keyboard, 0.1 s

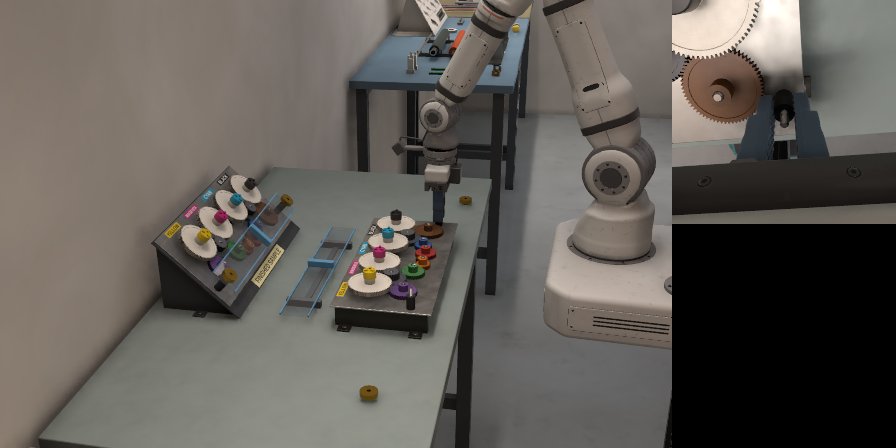R 194 751 1720, 0 100 0, 24 0 97, 14. Base. Camera 823, -1 41 91, 100 3 0

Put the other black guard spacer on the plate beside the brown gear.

> z15
